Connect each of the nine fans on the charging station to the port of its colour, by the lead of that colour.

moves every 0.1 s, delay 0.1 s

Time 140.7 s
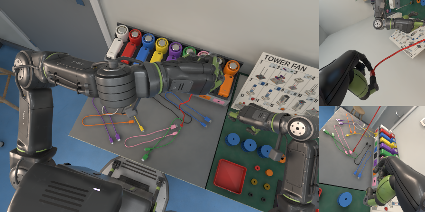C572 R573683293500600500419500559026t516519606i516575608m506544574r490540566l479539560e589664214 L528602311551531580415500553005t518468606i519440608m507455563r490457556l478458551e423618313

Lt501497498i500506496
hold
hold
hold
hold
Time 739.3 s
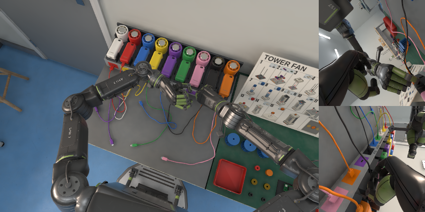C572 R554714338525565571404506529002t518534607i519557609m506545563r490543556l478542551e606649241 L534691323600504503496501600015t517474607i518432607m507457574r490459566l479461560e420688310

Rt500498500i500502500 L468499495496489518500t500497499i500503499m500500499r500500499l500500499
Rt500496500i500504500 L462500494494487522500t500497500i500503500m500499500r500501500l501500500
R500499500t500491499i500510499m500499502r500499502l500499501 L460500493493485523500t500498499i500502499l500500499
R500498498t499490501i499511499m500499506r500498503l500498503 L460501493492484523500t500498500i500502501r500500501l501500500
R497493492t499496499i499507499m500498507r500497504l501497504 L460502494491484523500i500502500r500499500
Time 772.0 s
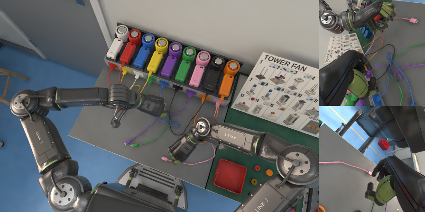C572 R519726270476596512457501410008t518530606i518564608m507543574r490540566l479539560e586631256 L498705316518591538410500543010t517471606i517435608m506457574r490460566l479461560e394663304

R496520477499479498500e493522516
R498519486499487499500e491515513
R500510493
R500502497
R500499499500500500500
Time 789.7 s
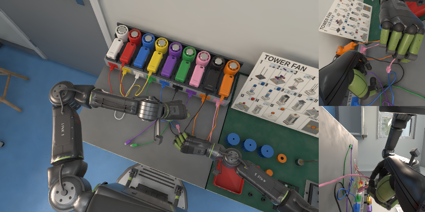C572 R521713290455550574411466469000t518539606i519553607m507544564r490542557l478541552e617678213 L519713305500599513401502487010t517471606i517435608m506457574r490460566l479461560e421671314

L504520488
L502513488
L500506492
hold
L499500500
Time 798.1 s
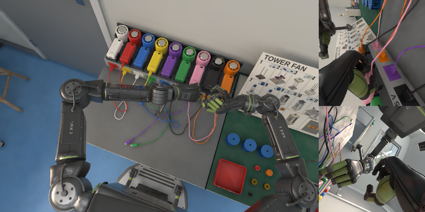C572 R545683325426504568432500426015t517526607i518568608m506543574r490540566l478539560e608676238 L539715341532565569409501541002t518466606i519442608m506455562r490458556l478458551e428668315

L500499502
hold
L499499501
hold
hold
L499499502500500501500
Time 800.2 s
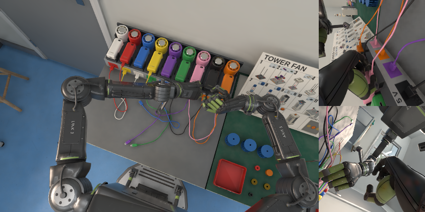C572 R545683325426503567432500426015t517526607i518568608m506543574r490540566l478539560e608675238 L540715344529566570409496541002t520466606i519442608m506455562r490457556l478458551e431662316

L500498506498500501500i506524481
L500498507
L500498508500499500500
L500498509500499500500
hold
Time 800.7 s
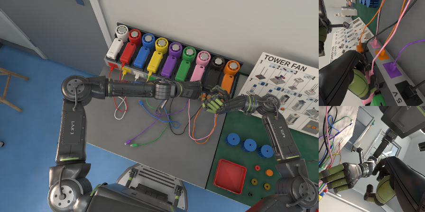C572 R545683324426503567433500426015t517526607i518568608m506543574r490540566l478539560e608675238 L540715344528568568409496542002t520466606i518442607m506455562r490457556l478458551e432660316

hold
hold
L499499503
L498499498
L498500496
L498499494
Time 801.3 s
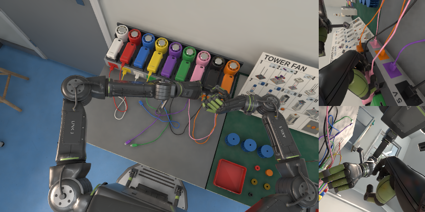C572 R545684325426503567433500426015t517526607i518568608m506543574r490540566l478539560e608675238 L540714344528567568409496541002t520466607i518442608m506455562r490457556l478458551e432661316

L498499494
hold
hold
hold
hold
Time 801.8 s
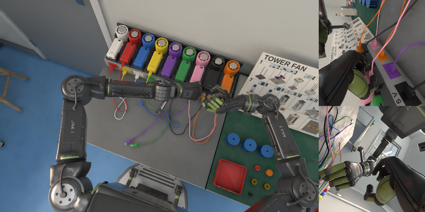C572 R545683325426503567432500426015t517526607i518568608m506543574r490540566l478539560e609675238 L539715343528568568409496541002t518465607i518442608m506455562r490457556l478458551e431661316

hold
L499499501
L500499503t503474481
L500499504
Lt502479486i504520486
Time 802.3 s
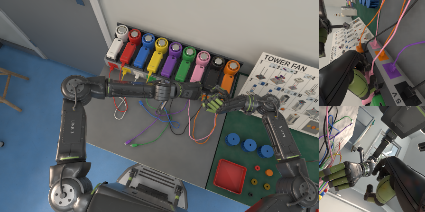C572 R545683324426503568432500426015t517526607i518568608m506543574r490540566l478539560e609675238 L539715343528568568409496541002t519465607i518442608m506455562r490457556l478458551e432661316

L499500500t500492496i501508496
L498500498t500501500i500499500
L498499497t500503500i500497500
R498499497499500499500t500501500i500499500 Lt500505500i499495500
R495499487496500496500t500504499i500497499m500500499r500500499l501500499 Lt499510499i499489499m500501505r500502503l501502502
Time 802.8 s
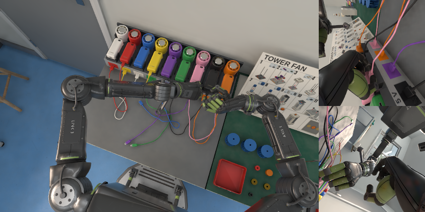C572 R545684325426503567433500426015t517526607i518568608m506543574r490540566l478539560e609675237 L539715343528568568409496541005t519468607i518440608m506455562r490457556l478458551e431661316

R491500476493500492500t500504500i500497500m499500500r501500500l501500500 L499498498t499507500i499492500m500502507r500503504l501503503
R486502464490499487500t500503499i500498499r500500499 L496492490t499503500m500502508r500502506l500502506
R481505457487497484500t500502500i500498500m500500501r500500501 L492485482t499499500i500501500m500500506
R473511456486493481500t500500499i500498499m501500500r499500500 L488481475i500501500m500499505l500500503
R467517461486490480500t500501501i500499501 L482481471499501499500t500498500r500500504l501500503
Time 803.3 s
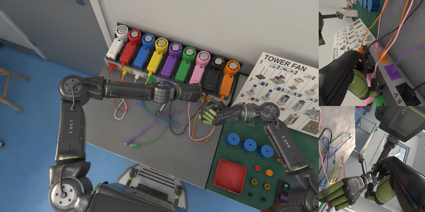C572 R538687307428531562435501424009t518530606i518564607m506543574r490540566l479539559e614666228 L537711338528567568409496541015t517475607i517432608m506457572r490460563l478461557e427660315

R463521467486486480500t500501499i500497499r500500499 L470485471496501499500t501495498i501505498m500500501r500500502l501500501
R461524472487484480500t500499500i500500501r501500500e484481533 L459487474494502500500t500497500i500503500m500500501r500500502l500500502
R459526475489483479500t500500501e476481542 L451486485493503502500t500495498i501506497m500500499r499500500l500500499
R458527477490482479500t500500501e468485548 L446482498492503503500t500500501i500499501m500500501r500500501l500500501
R456529481491482480500e457487553 L445480507491503504500t500497499i501505499m500500499r500500499l500500499
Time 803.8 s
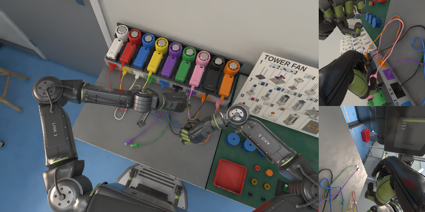C572 R518702289435570531460503408008t517530607i518563608m507543574r491540566l479539559e604656247 L517703325530573561410499544007t517469605i518437606m506456574r490460565l479461559e404652308

R455530487493481481500r499500500 L446478512491503504500t500502501i499498501m500500501r500500501l500500501
R455533492495480481500 L446479513492504504500
R455533496497479481500 L447480515493504504500
R458535497498479483500 L446485517493503504500
R463534498499482486500e431517527 L447491519494503503500e478506481
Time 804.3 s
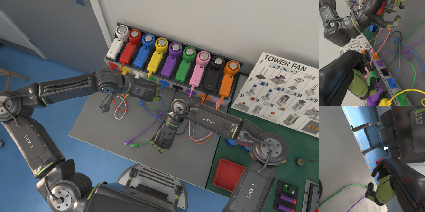C572 R494721283460592502498501400008t517530607i518564608m507543574r490540566l479539559e568655273 L487693332527583548413500550010t517471606i518435607m506456574r490460566l478461560e384653294

R475528498500486490500e450525516 L450495521495503503500
R486521498501491494500e472523506 L454498521496502503500
R495511498e489515502 L464500517497501502500
Re496506501 L476500512498501501500
R501499499 L488500505
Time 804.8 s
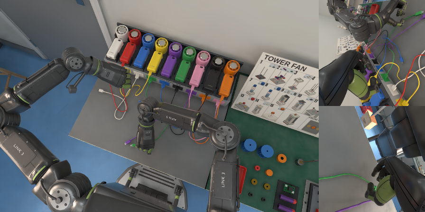C572 R485734283474596495517500401008t517530607i518564608m507543574r490540566l479539559e554665277 L462692342526588540415501553010t517471606i518435607m506456574r490460566l478461560e377656288

L497498501
hold
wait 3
R502499499
L502498498
hold
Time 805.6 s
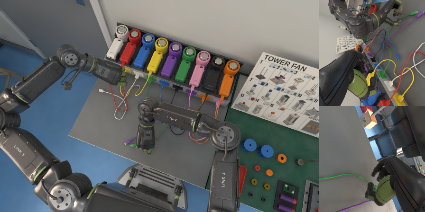C572 R485733283473596496516500401008t517530607i518564608m507543574r490540566l479539559e554664277 L460692343526588540416501554010t517471606i518435607m506456574r490460566l478461560e377656288

R501499498
hold
hold
R503506500t500501500i500499500e499509500
R505513500e503520498
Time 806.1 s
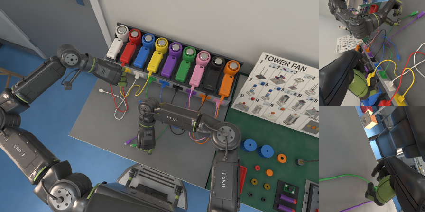C572 R486734283473596496517500401008t517531607i518563608m507543574r490540566l479539559e554666277 L461692343526588540416501554010t517471606i518435607m506456574r490460566l478461560e377655288

R504514500e502521498
R502511499e499514499
R501505499
R501504499t500504500i500496501
hold
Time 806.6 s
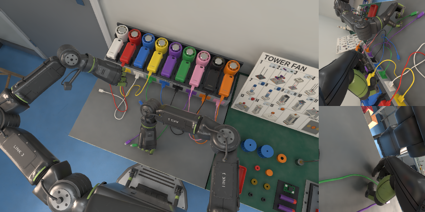C572 R487738283473596495516500401005t517532606i518562607m507543574r490540566l479539559e555672277 L461692343526588540416501554010t517471606i518435607m506456574r490460566l478461560e377655288

hold
Rt500502500i500496501
hold
Rt500502500i500496501
Rt500497500i500496501
hold
Ri500496501
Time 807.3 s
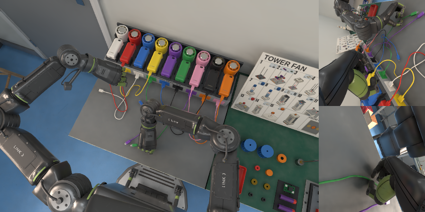C572 R487738282473596495516499401001t517534606i519557607m507543574r490540566l479539559e555672277 L461692343526588540416501554010t517471606i518435607m506456574r490460566l478461560e377655288

Rt500501500i500499500
Rt501506498i501497499m499500498r500501498l500500498
Rt501509496i501494497m500500497r500500497
R501502501m500500497l501500497
R501498501t501505498i501495499m500500497r500500497 L501499499
R501492501m500500497r500500497l501501497e500503500
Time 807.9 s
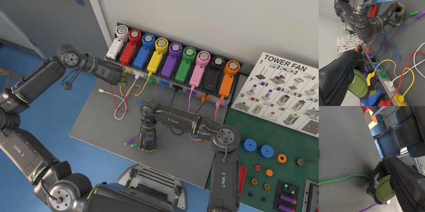C572 R487739283473596495516500401000t518539604i519554605m507543571r490540563l479539557e555672277 L461692343526588540416501554010t517471606i518435607m506456574r490460566l478461560e377655288

R502486502t501505498i501495499m500500497r500500497e502506499
R504482503t500504499i500497500m500500497r500500497l500500498e503505499
R505481504t500502499i500498500m500500497r500501497l500500498e503503499
R505481505m500500497e501499500
R505482505t500503499m500501498l500501499e500493501
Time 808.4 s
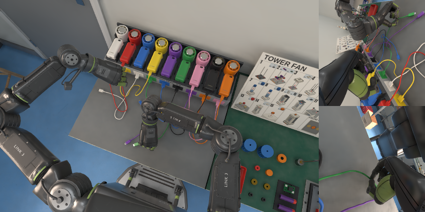C572 R488731285473596496517500401000t518539606i519553607m507543566r490540559l479540553e558673276 L461692343526588540416501554010t517471606i518435607m506456574r490460566l478461560e377655288

R505484505r500501499l500501499
R503490502
Ri500497499r500502499
hold
hold
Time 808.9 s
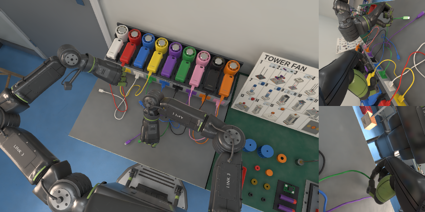C572 R490726287473596496517500401000t518539606i519553607m507544564r490542557l478541552e558671276 L461692343526588540416501554010t517471606i518435607m506456574r490460566l478461560e377655288

hold
Rt500504498
hold
R501498500500501501500
R502496502500507503500
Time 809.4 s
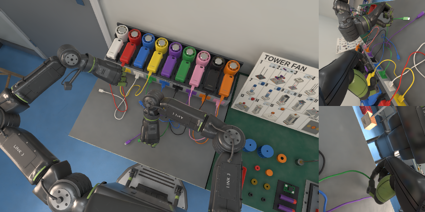C572 R490726287473596496516500401000t518539606i519553607m507544564r490543557l478541552e558671276 L461692343526588540416501554010t517471606i518435607m506456574r490460566l478461560e377655288

R504493503501514506500
R505491505502519510500
R506489506502523512500
R506488507501525512500
R506488507501525512500
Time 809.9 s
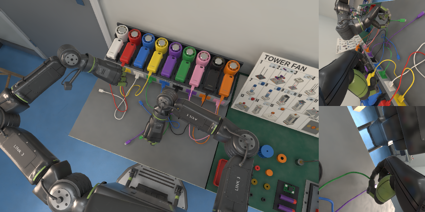C572 R491721291459591509483502401000t518539606i519553607m507544564r490543557l478541552e575673270 L461692343526588540416501554010t517471606i518435607m506456574r490460566l478461560e377655288

R506490507502525513500
R506492507503524514500 L503500497500499501500
R507494507503524514500i501496499 L512502492498495501500
R507495507503523515500i500497499 L523505486496490502500
R507496507504523516500 L534509481494486503500
